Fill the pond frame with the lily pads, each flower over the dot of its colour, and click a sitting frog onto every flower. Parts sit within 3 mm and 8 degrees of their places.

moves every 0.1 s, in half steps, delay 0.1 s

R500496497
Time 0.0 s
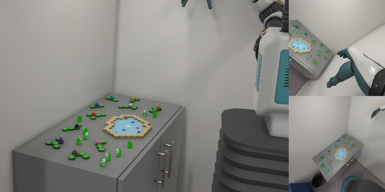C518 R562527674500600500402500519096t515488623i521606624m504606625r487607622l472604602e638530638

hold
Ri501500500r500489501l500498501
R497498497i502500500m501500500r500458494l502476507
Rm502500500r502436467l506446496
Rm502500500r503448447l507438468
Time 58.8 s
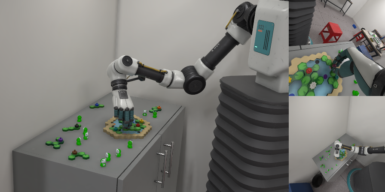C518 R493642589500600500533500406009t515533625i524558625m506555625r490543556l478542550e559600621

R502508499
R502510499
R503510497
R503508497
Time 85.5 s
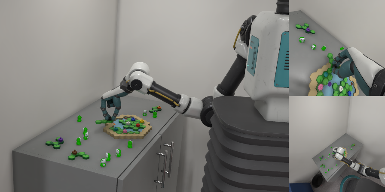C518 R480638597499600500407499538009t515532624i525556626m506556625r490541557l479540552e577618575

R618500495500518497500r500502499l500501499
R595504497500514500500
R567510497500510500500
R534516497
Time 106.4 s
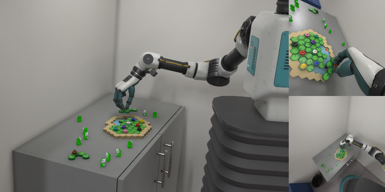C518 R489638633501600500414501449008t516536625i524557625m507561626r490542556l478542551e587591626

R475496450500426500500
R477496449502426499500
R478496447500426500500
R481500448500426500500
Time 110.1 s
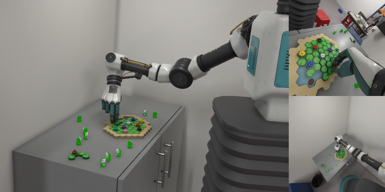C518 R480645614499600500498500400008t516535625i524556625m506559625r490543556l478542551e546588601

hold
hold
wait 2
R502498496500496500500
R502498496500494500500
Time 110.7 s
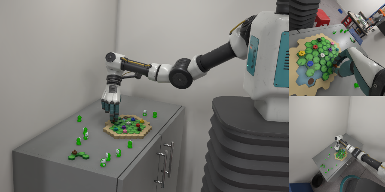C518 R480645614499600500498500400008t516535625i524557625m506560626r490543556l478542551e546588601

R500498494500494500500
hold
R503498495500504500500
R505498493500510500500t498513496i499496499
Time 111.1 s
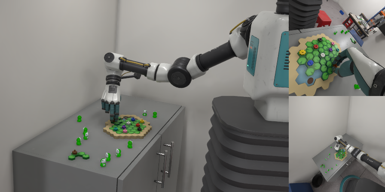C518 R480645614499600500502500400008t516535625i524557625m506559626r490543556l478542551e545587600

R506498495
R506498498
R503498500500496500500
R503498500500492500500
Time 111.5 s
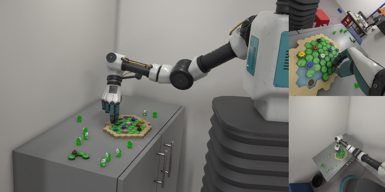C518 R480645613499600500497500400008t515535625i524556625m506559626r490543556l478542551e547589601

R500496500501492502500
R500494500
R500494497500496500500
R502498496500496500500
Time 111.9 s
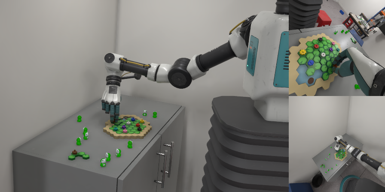C518 R480646614499600500502500400008t515535625i524557625m506560626r490543556l478542551e545588600

R502500496500506500500
R502500496500516500500
R505500496500508500500
R505500496500492500500
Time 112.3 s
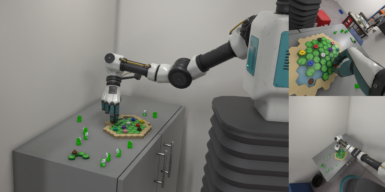C518 R480646613499600500498500400008t515535625i524557625m506560626r490543556l478542551e546589601

R503500497500492500500
R502500499500504500500
R502502499
R503502497501502502500
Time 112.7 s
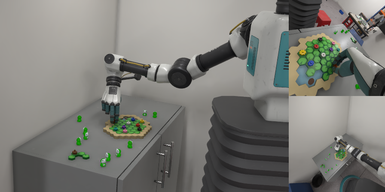C518 R480646613500600500500500400008t515535625i524557625m506560626r490543556l478542551e546588600

R500502497500498500500
R500502497500498500500
R500500497
hold
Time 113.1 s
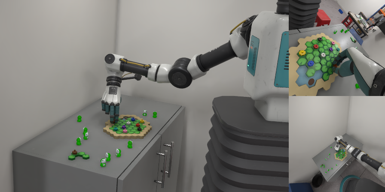C518 R480646613499600500499500400008t515535625i524557625m506560626r490543556l478542551e545588600

R503498497
hold
hold
R502496499t499510497i499497499m500494497
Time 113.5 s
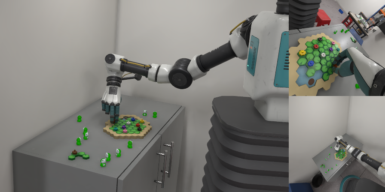C518 R480646613499600500500500400008t515535625i524557625m506560626r490543556l478542551e546588600

R500494497t500504499i500499500m500498499
R502490496t500499500i500501500m500501500
R502484496t500497500i500503500m500503500
R500478494t500495500i500505500m500505500
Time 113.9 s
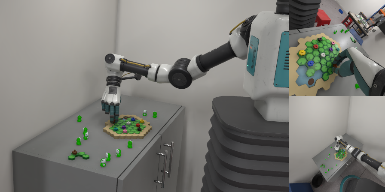C518 R480646613499600500499500400010t515534625i524557626m506561626r490543556l478542551e546588600

R499472487500502500500t500487499i500515499m500513499r500500503l500499501
R491474463500508500500t500489500i500512500m500510500r500499504l501498505
R480480435500514500500m500506500r500496505l500498504
R467488404500520500500t500498500r500498506l501499506
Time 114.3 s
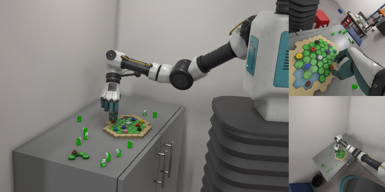C518 R479642611499600500497500400032t515524625i524569625m506572626r490543558l478540552e547590600

R458492385500524500500r500500504
R453496376500524500500r500501503l501500504
R452496372500526500500r500500502l500500502
R453496374500526500500m500499499
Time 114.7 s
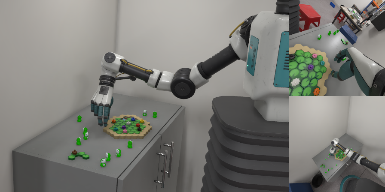C518 R471641590499600500482500402035t515522625i524572625m506572626r490541564l479539558e547596589

R455496375500526500500r500499501l500500501
R455496375500526500500
R455496375500526500500r500500501
R456496379500524500500
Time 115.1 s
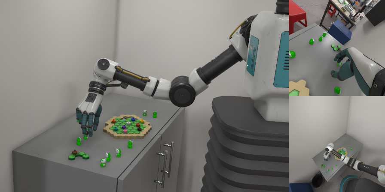C518 R461641564500600500465500406035t515522625i524572625m506571625r490540566l479539559e543599571

R459498390501522502500
R468502414501516502500
R481506445500510503500
R492502475500506503500
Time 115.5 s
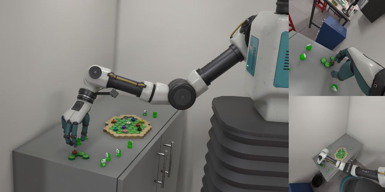C518 R453641543501600500451501413035t515522625i524572625m506571625r490540566l479539560e540596556

hold
hold
R503498497
hold
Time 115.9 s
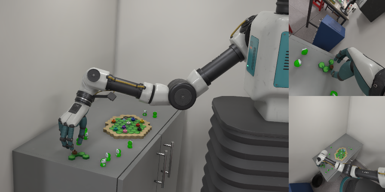C518 R451642540500600500449500414035t515522625i524572625m506571625r490540566l479539560e540595554

hold
hold
R502506499t500506500i500495500m500496500
R503516497499500498500
R503524497i500494500m500496500
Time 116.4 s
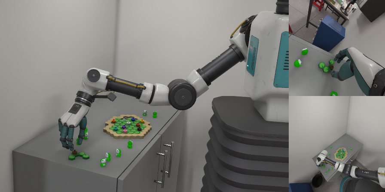C518 R451643540500600500449500414033t515523625i524571626m506571625r490540566l479539560e540595554

R502522499t500505500i500494500m500496500
R502516499t500505500i500494500m500496500
R502506499i500494500m500496500
R502502499t500505500i500494500m500496500
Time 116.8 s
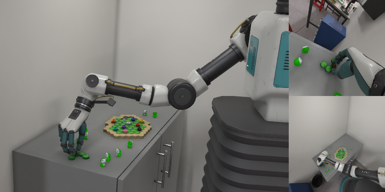C518 R451647540500600499449500414019t515530625i524563626m506565625r490540566l479539560e540595554

Rt500505500i500494500m500496500
R502500499t500505500i500494500m500496501
Rt500500499i499499499m500495500
Rm500495500
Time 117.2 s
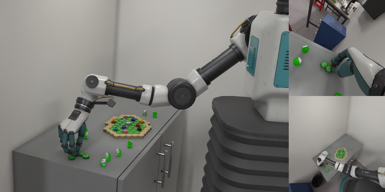C518 R451648539500600499449500414012t515533625i524558626m506560625r490540566l479539560e539595554

R503504500t500500499i499500499
Rt500509498i500495499m500499499r500500499
R503500500t501514497i500493499m500499499r500500497l500500498
R505490503t501517496i499492498m500497498l501500497
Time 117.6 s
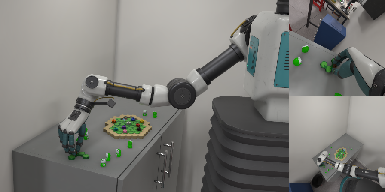C518 R451648539500600499449499414011t515531625i524557625m506557625r490540566l479539560e539595554

R509476511t501515496m499495498r500500497
R519454537r500500497l501501497
R531442566501502502500t502513496i498492497r500500497
R544452597500504500500r500500497l500500498
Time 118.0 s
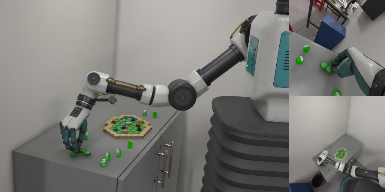C518 R453644543500600500449500414009t514534625i525557626m506558625r490540562l479540556e541597556

R555472614500504500500i498491497r500500497l500500498
R557486626502504499500
R557494626502504499500r500501497l500501498
R557496626499504498500
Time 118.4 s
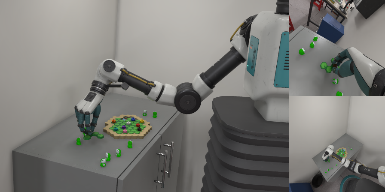C518 R462638565499600500446500416008t514534625i525557626m506558625r490540559l479540554e549604571

R558498624499504498500t503509498i498493498m501497499l500501498
R557496623500504500500r499501499
R557496623500504500500l500501499
R558496624500504500500t502510497r499502499
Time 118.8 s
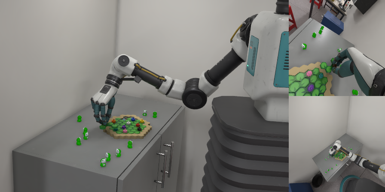C518 R474638590500600500444500417009t515534625i525557626m506558625r490541557l478541552e560605593

R557496623
R557498623500504500500
R554498617500504500500
R544502597
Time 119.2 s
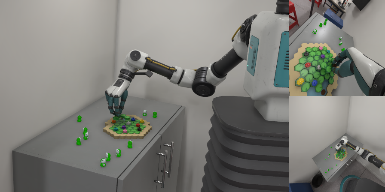C518 R485638615500600500442500419009t515534625i525557626m507558625r490543556l478542551e572597614

R534506569500502500500
R519514537502502499500
R509518513
R502514499
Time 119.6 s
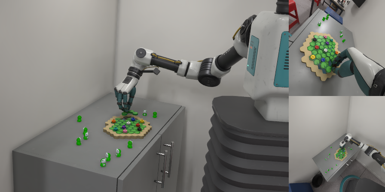C518 R492640631500600500440500420009t515534625i525557626m507558625r490543556l478542551e578591623

hold
hold
hold
hold
hold
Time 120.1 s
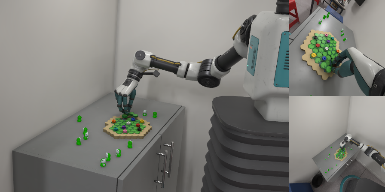C518 R492642631500600500440500420009t515534625i525557626m507558625r490543556l478542551e577591622

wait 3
R500496497
hold
hold
R502496499
hold
hold
R502496499
hold
Rt503510497i497492497
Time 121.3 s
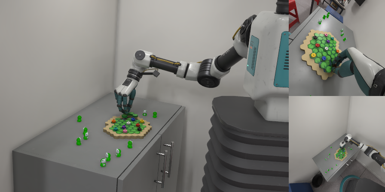C518 R492642631500600500440500420009t515534625i525557626m507558625r490543556l478542551e577592622

hold
hold
R503498497497504500500
R503502497491514502500
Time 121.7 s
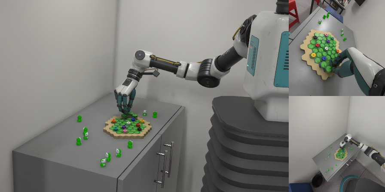C518 R492642631500600500440500420009t516533625i524557626m507557625r490543556l478542551e577591622

R503506497491516502500
R503506497496510501500
R502508496t501511497
R502510496
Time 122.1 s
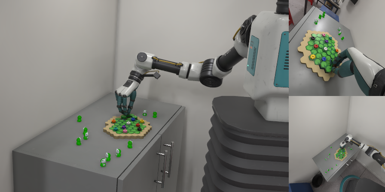C518 R492644631499600496434496425009t516533625i524557626m507557625r490543556l478542551e579591623

R500510497
R502508499t502512497i499491497m499497498
R502508499
hold
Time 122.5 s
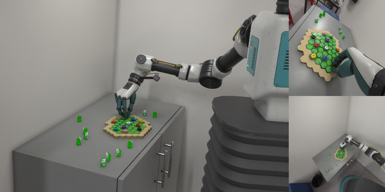C518 R492646631500600495434496425009t515533625i524557626m506557625r490543556l478542551e579592622

hold
R502496499t502513496i497491497m500496499
hold
hold
Rm500496498
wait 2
Rt501506498i499495498m500498499
R502492499t500499500i500499500m500500501
R502490499t500498500i500502500m500502500
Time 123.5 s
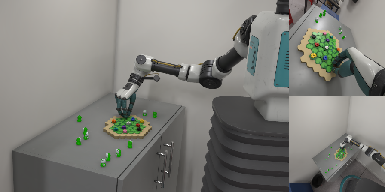C518 R492646631500600496434496425009t515534625i524557626m506557625r490543556l478542551e579593622

R502486499t500496500i500505500m500504500
R506478500t500491500i501511499m500511500r500499502l500499501
R511470506500496500500t500488500i499515499m500514500r500500504l501498505
R535472525503484500500t500492499i499511499m500510499r500499504l500499503
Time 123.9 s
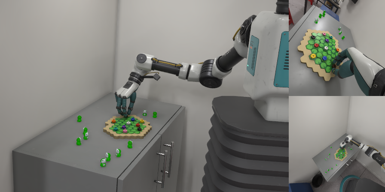C518 R492644631500600496434496425019t515529625i525562626m506562626r490543556l478542551e579592623

R559480547506472500500t500497500i499505500m500504500r500498507l501498504
R582490566506462500500l501498503
R589494574506458500500t500501500i500499500
R574502560503466500500r500500502l500500502
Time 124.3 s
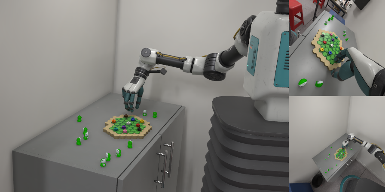C518 R502641640500600499448499415036t515521625i524573626m506572626r490540564l479539556e584585629

R550506539500476500500
R524504516r500500501l500500501
Rl500500501
R502496499502498499500
